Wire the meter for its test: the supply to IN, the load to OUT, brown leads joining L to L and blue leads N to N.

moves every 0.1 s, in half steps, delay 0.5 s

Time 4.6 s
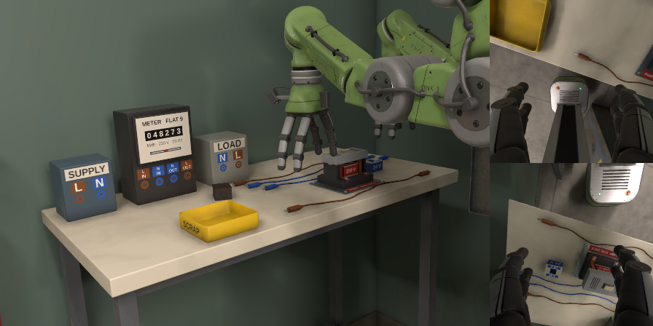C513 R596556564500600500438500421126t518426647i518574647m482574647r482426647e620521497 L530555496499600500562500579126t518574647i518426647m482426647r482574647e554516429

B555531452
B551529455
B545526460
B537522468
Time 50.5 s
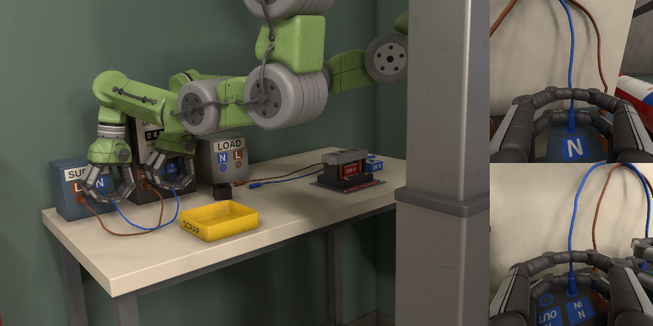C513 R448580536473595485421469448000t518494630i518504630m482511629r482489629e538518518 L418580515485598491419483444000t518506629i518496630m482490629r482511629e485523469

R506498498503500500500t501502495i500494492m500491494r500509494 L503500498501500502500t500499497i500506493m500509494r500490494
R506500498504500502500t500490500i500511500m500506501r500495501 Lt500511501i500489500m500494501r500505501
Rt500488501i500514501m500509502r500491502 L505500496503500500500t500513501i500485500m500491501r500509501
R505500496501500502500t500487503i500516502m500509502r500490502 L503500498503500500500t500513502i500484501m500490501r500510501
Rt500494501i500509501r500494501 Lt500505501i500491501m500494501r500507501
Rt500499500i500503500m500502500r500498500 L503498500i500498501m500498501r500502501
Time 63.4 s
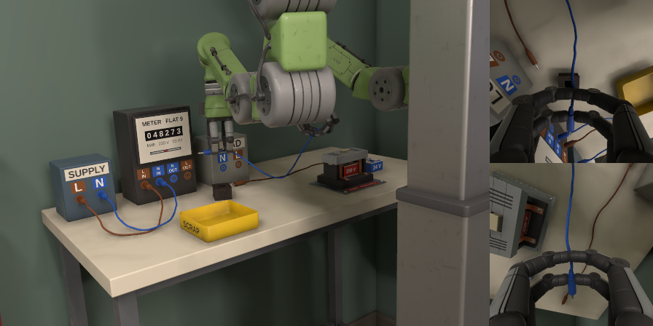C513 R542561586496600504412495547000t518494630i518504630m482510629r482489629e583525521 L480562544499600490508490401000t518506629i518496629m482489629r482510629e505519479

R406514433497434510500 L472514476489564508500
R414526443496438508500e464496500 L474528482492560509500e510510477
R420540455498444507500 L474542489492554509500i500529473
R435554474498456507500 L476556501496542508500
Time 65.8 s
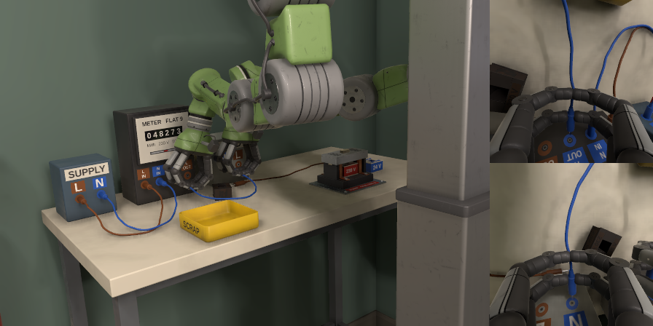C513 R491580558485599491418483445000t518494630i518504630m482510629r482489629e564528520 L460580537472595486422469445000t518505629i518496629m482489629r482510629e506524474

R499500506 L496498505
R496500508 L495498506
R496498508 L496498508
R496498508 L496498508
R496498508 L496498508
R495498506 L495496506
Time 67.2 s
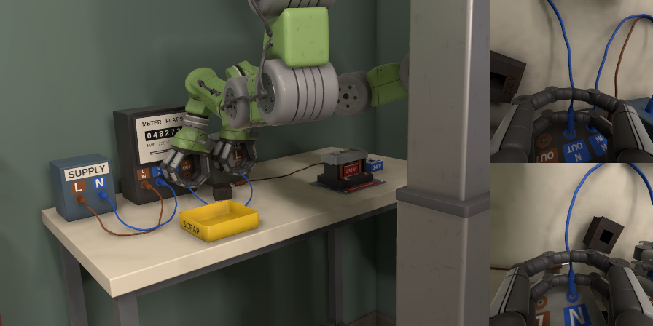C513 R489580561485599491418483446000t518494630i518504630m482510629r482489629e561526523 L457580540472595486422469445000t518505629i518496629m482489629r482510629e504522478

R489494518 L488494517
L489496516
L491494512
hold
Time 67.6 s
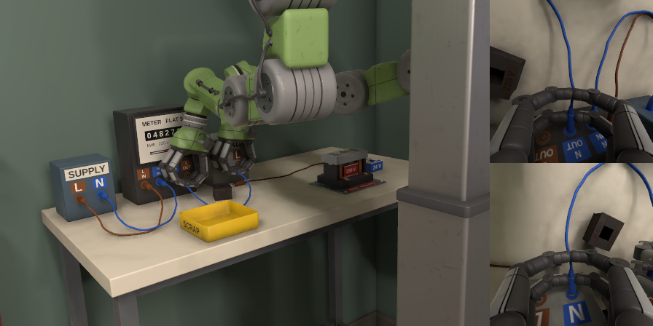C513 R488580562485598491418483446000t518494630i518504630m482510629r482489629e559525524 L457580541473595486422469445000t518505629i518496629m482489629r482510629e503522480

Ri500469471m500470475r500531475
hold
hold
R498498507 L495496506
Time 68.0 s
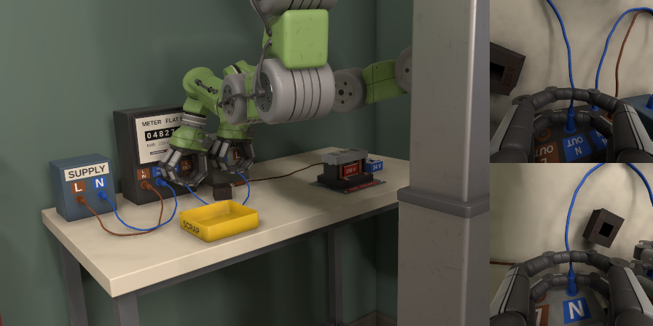C513 R488579563485599491418483446000t518494630i518504630m482510629r482489629e558525525 L456580542473595486422469445000t518505629i518496629m482489629r482510629e502522481

R501500502 L498498501
R502500499 L502500499
R503500498 L503500498
R503500498
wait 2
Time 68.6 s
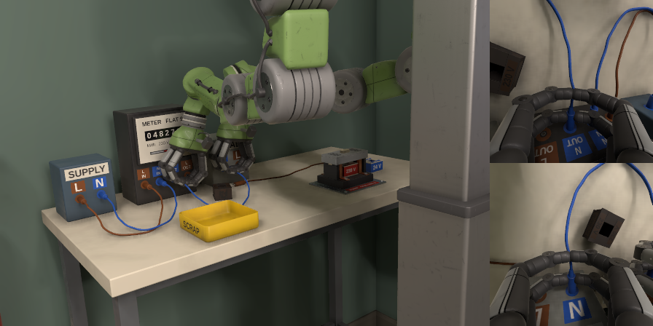C513 R488580563485598491418483446000t518494630i518504630m482510629r482489629e559525524 L456580542472595486422469445000t518505629i518496629m482489629r482510629e503522480

Rt500519484i500472474m500471478r500529478 Lt501482485i500527476m500528478r500472478
R503500498501500502500t500508492i500485487m500483489r500517489 L502500499501500502500t501493493i500514488m500517489r500484489
R503500498502500503500t500494499i500506498m500501499r500500499 Lt500508501i500494499m500500499r500501499
Rt500488501i500516500m500509501r500492501 L502500496502500503500t500514503i500485502m500492502r500509502
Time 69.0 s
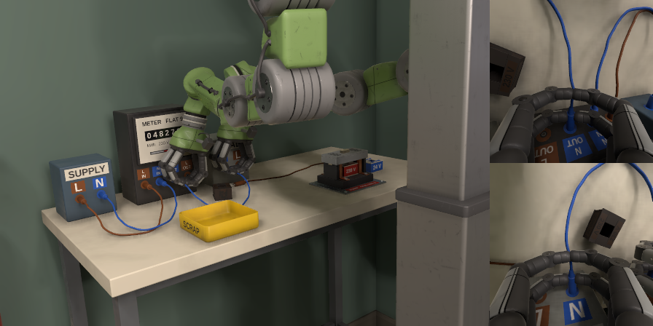C513 R488580563485599491418483445000t518494630i518504630m482510629r482489629e560526524 L456580542472595486422469445000t518505629i518496629m482489629r482510629e503522479

Rt501488501i500516500m500510501r500491501 L502502496t500514503i500482503m500491502r500510502
Rm500509501r500491501 Lt500509501m500491502r500509502
R500498497503500500500t500498500i500504501m500503501r500496501 Lt500502500i500495501m500496501r500503501
Rr500499500 Lt500499499i500500499m500499500
Rm500498500r500501500 Li500501500m500501500r500499500
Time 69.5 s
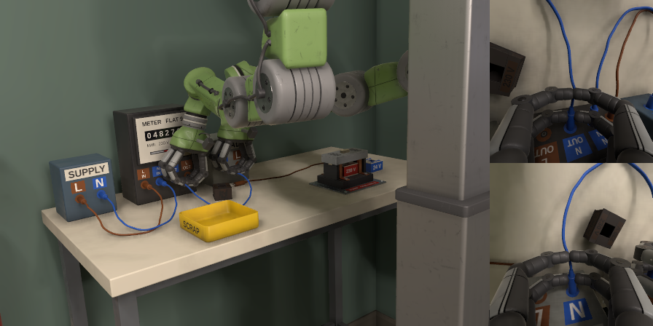C513 R488580563484598492418482445001t518490629i518507629m482512630r482488629e561527523 L456580542471595487423469445000t518510629i518494628m482488629r482512629e504523478

R502496499i500499500 L502496499i500501500
R508488494m500499500 L506490495
R517478487 L513482490
R533468485500506500500 L523474480502498499500
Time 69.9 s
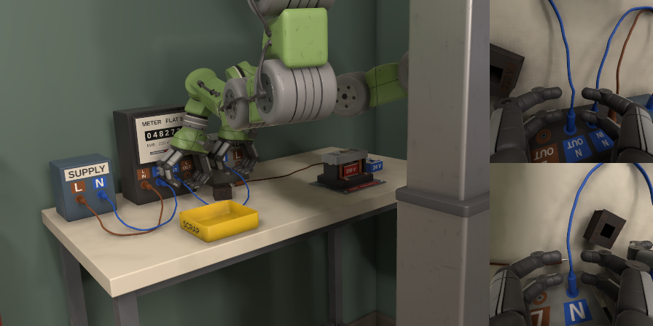C513 R488580563484598493418483445025t518480631i518521630m482521631r482479631e561527522 L456580542471595487423469444026t518521631i518479631m482479631r482521631e504523478

R553466487499516498500 L534468472502494499500
R572468503500526497500 L549466468500486497500
R584474521501534494500 L562472473501476494500
R592486548501544494500 L574480489502464493500
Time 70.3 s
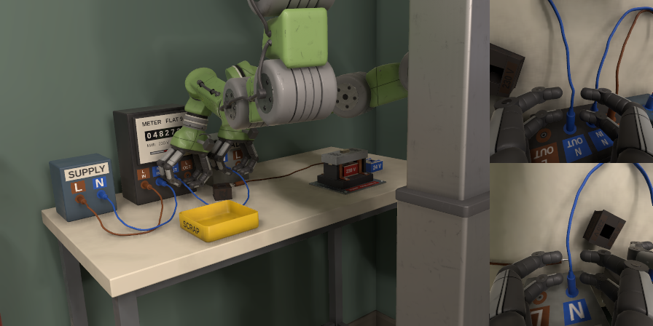C513 R489579562484598494418483445023t518481630i518520631m482519631r482480630e562527521 L457579541471595487423469444023t518520630i518480631m482480631r482520631e505523477

R594494567500550493500 L584490504504456492500
R594500577500554493500 L586496520506448491500
R592500581500554493500 L586500530508444491500
R592500581500556493500e521492527 L581498537511442492500
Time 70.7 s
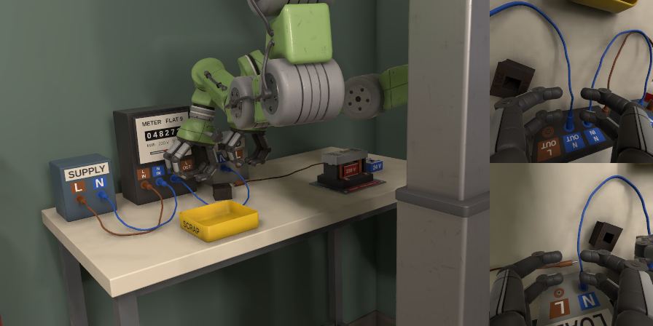C513 R500572562484599496411484456023t518481630i518520631m482519631r482480630e571529518 L465573536473595487427471439023t518520630i518480631m482480631r482520631e508522472

R592498581500556493500 L576498540511442492500
R592498581498556491500 L571498544512440493500e510504533
R592500581497558492500e505492526 L568500546514440495500e510506530
R590500582498558494500 L566500550514442495500
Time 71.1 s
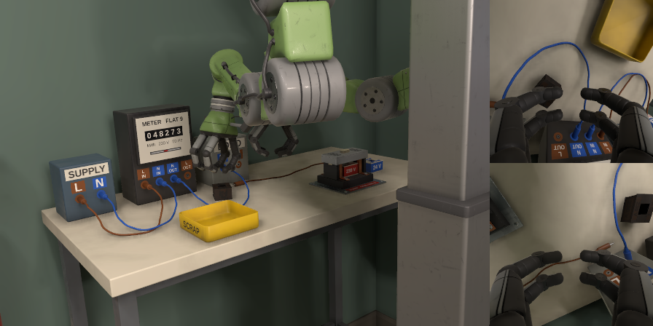C513 R520571576487599501401487491023t518481630i518520631m482519631r482480630e578530521 L482571538483597483449477417023t518520630i518480631m482480631r482520631e511521475

R590502582498556494500 L561500554515444496500
R592506584498552494500 L556504558514446499500
R592512581496548495500 L551510560513450500500
R585518576498540497500 L542512558510460500500
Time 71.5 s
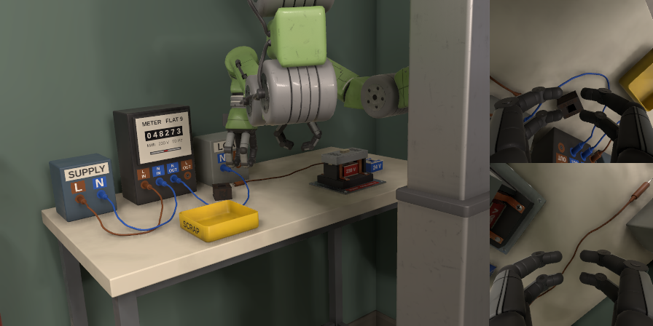C513 R539571593493600503405493531023t518481630i518520631m482519631r482480630e582528528 L498571547494599487488486402023t518519630i518480631m482480631r482520631e514523481

R579524568499534496500 L531516554508470501500
R565526556500524497500 L520516545506480501500
R551524544502514499500 L511516537506488501500
R533518527502506499500 L504510525
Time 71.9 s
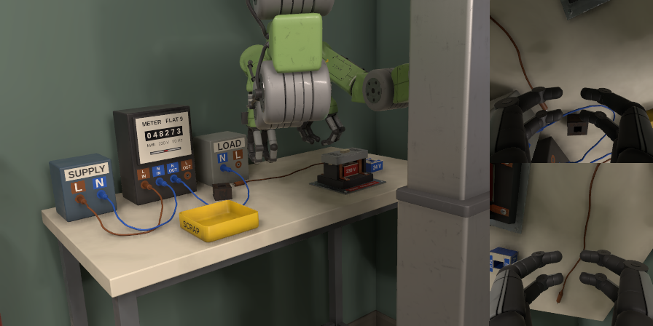C513 R558573611498600502425497566023t518481630i518520631m482519631r482480630e586525540 L511572559499600494528495404023t518519630i518480631m482480631r482520631e517527488

R521512514502504499500 L503506513503498500500
L501502504
hold
hold
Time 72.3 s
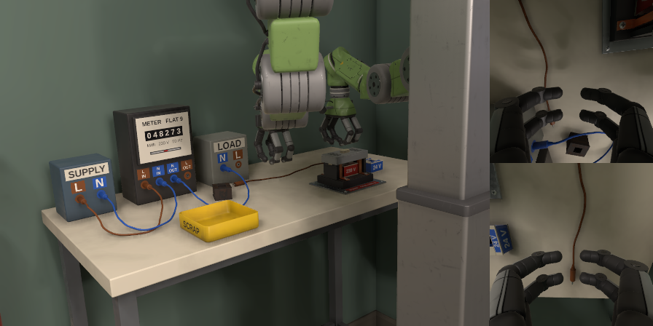C513 R574578625500600500441500581023t518481630i518520631m482519631r482480630e590524550 L517576571499600498546499411023t518519630i518480631m482480631r482520631e519527496

R500498497
hold
hold
R499498496 L498498497
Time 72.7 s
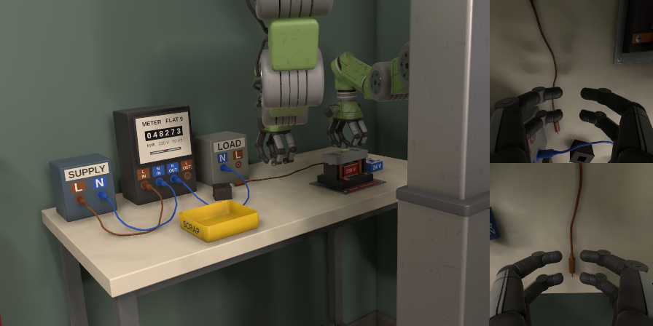C513 R578580629501600500443500582023t518481630i518520631m482519631r482480630e591523552 L518577574499600499548500412023t518519630i518480631m482480631r482520631e519526498

R498498494 L496498495
L498498494
hold
hold
hold
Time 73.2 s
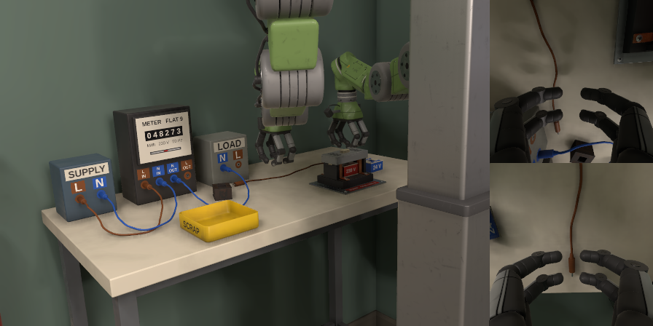C513 R578581629501600501443500582023t518481630i518520631m482519631r482480630e591523552 L518577574499600500548500412023t518519630i518480631m482480631r482520631e519526498

R498504497
R496510495
R495522494
R492530493
R494532495
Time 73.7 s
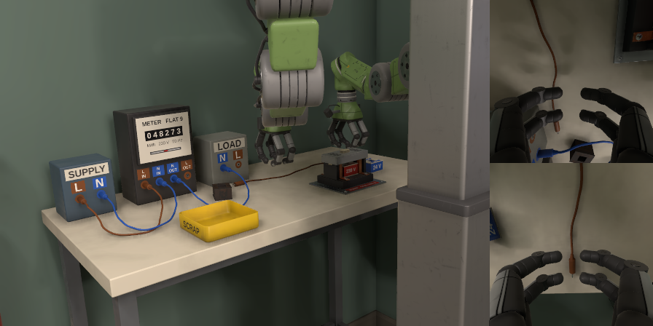C513 R578581628501600501443500582023t518481630i518520631m482519631r482480630e591524552 L517577574499600500548500412023t518519630i518480631m482480631r482520631e519526497

R496528495
R499522496
R500512497
hold
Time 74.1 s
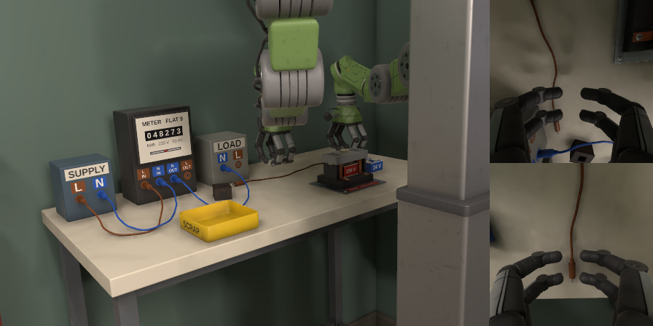C513 R577585628501600500443500582023t518481630i518520631m482519631r482480630e591525551 L517577574499600500548500412023t518519630i518480631m482480631r482520631e519526497

hold
hold
Rt500504500i500495500m500495500r500505500
R500500497500502500500
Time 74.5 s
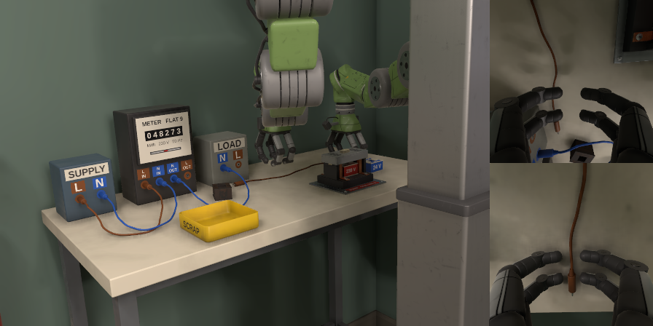C513 R577590628501600500443500582023t518481630i518519630m482519631r482480630e591527551 L517577574499600500548500412023t518519630i518480631m482480631r482520631e519526497

R499500496500500500500t500504500i500495500m500495500r500505500
R499498496500496500500t500503500i500495500m500495500r500505500
Rt500503500i500495500m500495500r500505500
R500498497500500500500t500503500i500495500m500495500r500505500
Rt500503500i500495500m500501500r500499500
R500500497500500500500t500504500i500495500m500501499
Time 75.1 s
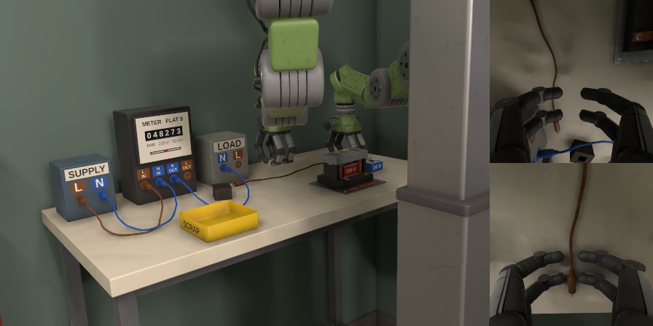C513 R577590628501600501444500583015t518484630i518515630m482515631r482484630e591527551 L517577574499600500548500412023t518519630i518480631m482480631r482520631e519526497

Rt500504500i500495500r500499499
Rt500504500i500495500
Rt500504500i500495500
Rt500502500i500497500
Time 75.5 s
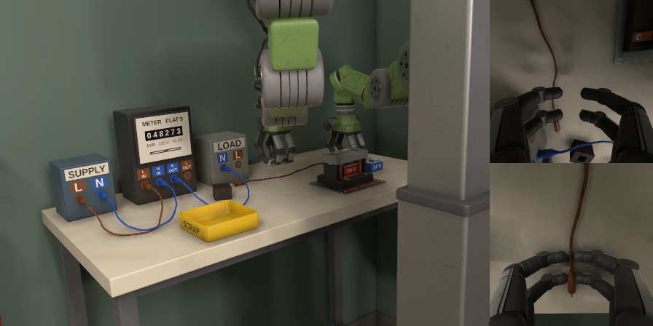C513 R577590628501600500443500582006t518488630i518510630m482512631r482487631e591527551 L517577574499600500548500412023t518519630i518480631m482480631r482520631e519526497

Rt500508494i500487491m500487493r500513493
R500500497500502500500t500516487i500475480m500475483r500525483
R499496498t500522480i500469469m500469474r500531474
R499490498t500521482i500470471m500471476r500530476
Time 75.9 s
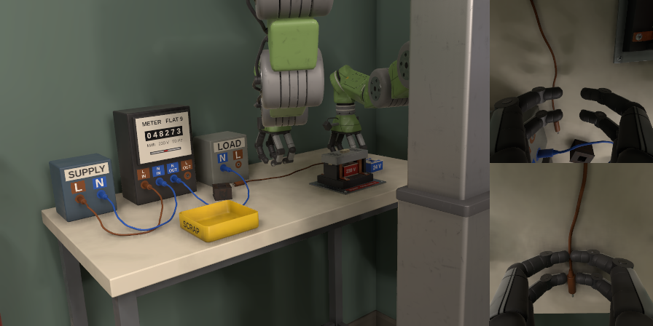C513 R577590628501600500442500582000t518491631i518506631m482514630r482486631e591527551 L518577574499600500548500412023t518519630i518480631m482480631r482520631e519526497

R499478496t501520484i500471473
R499470496i500472475
R499464496
R500462497i500472474
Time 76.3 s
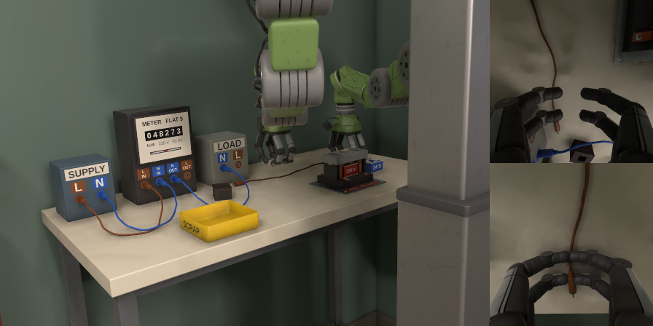C513 R577590628500600500443500582000t518492630i518505630m482511629r482488629e591527551 L517577574499600500548500412023t518519630i518480631m482480631r482520631e519526497

R500468497
R499476498
hold
Ri500471473
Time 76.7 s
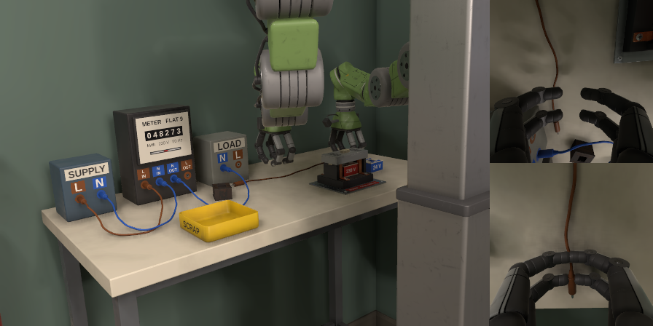C513 R577587628500600500443500582000t519494628i518503629m482511629r482489628e591526551 L517577574499600500548500412023t518519630i518480631m482480631r482520631e519526497

hold
R500496497
R502496496 L499498498
R512496496500502500500 L495498504
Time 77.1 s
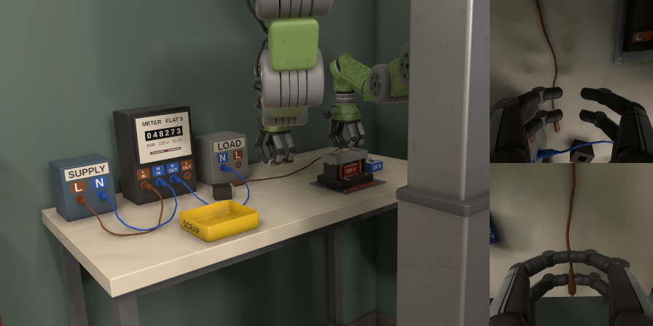C513 R577581628500600500443500582000t519494629i518503629m482511629r482489628e591524552 L517577574499600500548500412023t518519630i518480631m482480631r482520631e519526497

R526498495500504500500 L492500509
R545498496500506500500 L485502517
R561498494500510500500 L483504523
R565498493500510500500 L481510525
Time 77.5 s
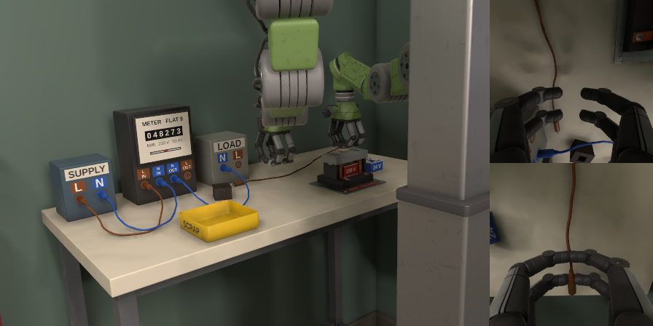C513 R577580628500600500443500582000t519494629i518503629m482511629r482489628e591524552 L517577574499600500548500412023t518519630i518480631m482480631r482520631e519526497

R564498494502510499500 L485512519e491494524
R549498495500508497500 L488510511
R531498494499506498500 L492508503
hold
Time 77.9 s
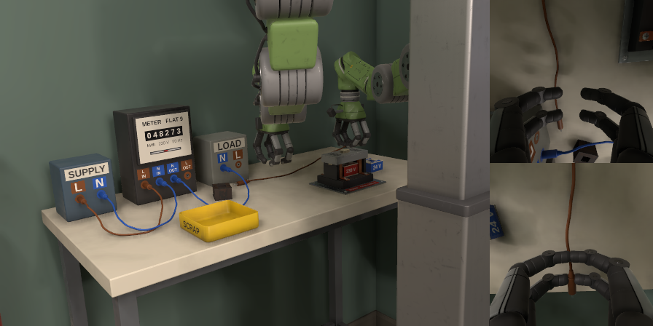C513 R582580628500600500445500584000t519494629i518503629m482511629r482489628e593525551 L516577576499600499548500412023t518519630i518480631m482480631r482520631e519525500

hold
hold
hold
R500498497 L500506497500498500500
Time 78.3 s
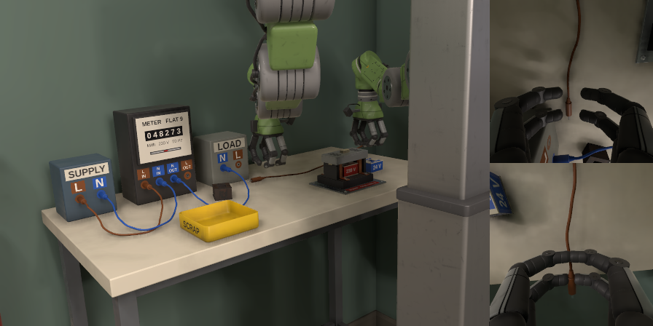C513 R595581627501600500452500588000t519494629i518503629m482511629r482489628e599527550 L513580581499600499548500412023t518519630i518480631m482480631r482520631e517523504

L499514498
L499524498500496500500
L497530500
L498532497
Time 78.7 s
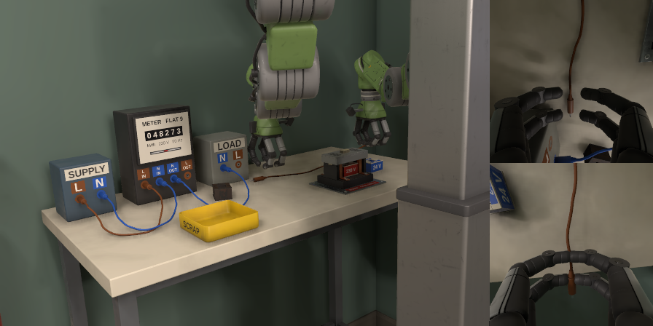C513 R596581627501600500452500588000t519494629i518503629m482511629r482489628e599527550 L512581581499600500548500412023t518519630i518480631m482480631r482520631e517523504

L498528497502498499500
L499522496
L500512497
hold
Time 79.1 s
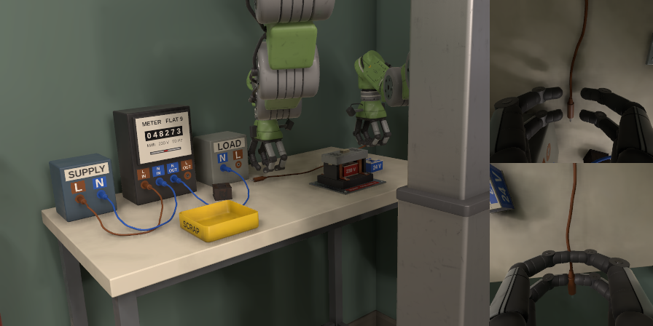C513 R596581627501600500452501588000t519494629i518503629m482511629r482489628e599527550 L512586582499600499550500413023t518519630i518480631m482480631r482520631e517524505

hold
L499502496
hold
Lt500498500i500502500m500503500r500497500
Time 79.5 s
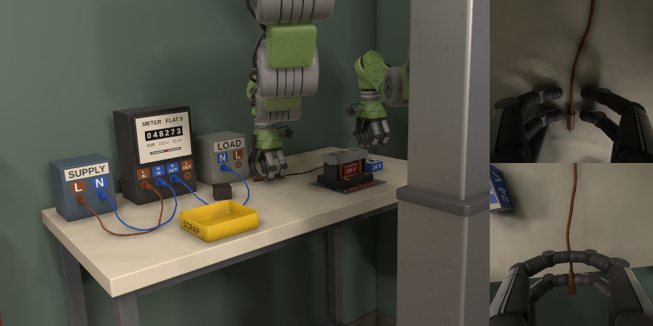C513 R596581627501600500452501588000t519494629i518503629m482511629r482489628e599527550 L512590582499600500550500414023t518519630i518481630m482480631r482520631e516525505

L501502494500502500500t500496500i500505500m500505500r500495500
L500502493
L500502493500500500500t500497500i500504500m500505500r500495500
L499502496500496500500t500497500i500504500m500505500r500495500
L499502496500498500500i500504500m500505500r500495500
Lt500497500i500504500m500499500r500501500
Lt500497500i500504500m500499500r500501500
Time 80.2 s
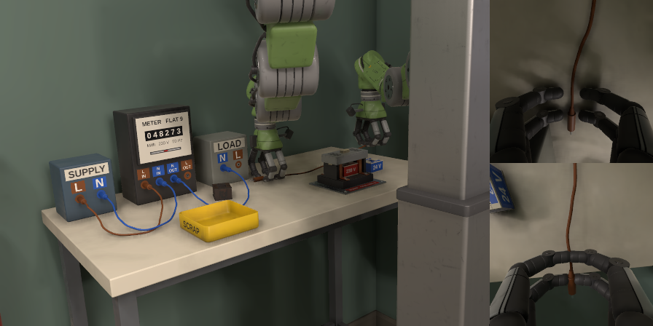C513 R596581627501600500452501588000t519494629i518503629m482511629r482489628e599527550 L512590582499600500550500413017t518517630i518483630m482484630r482517630e517525504

Lt500496500i500504500
Lt500496501i500504501
Li500504501
Lt500496500i500505500
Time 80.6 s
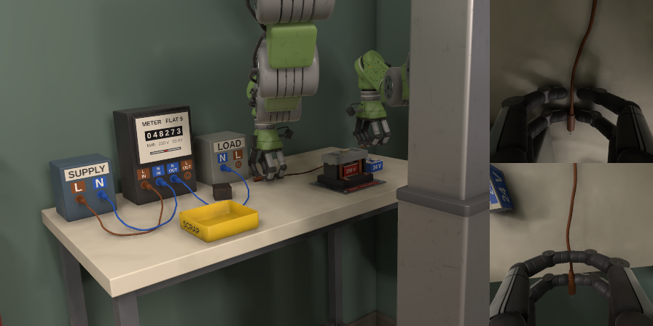C513 R596581627501600500452500588000t519494629i518503629m482511629r482489628e599527550 L512590582499600500551501414009t518513630i518488630m482487631r482513631e517525504

Lt500496500i500505500
Lt500496500i500506500
Lt500492494i500513491m500513493r500487493
L500500493t500484487i500525479m500525483r500475483
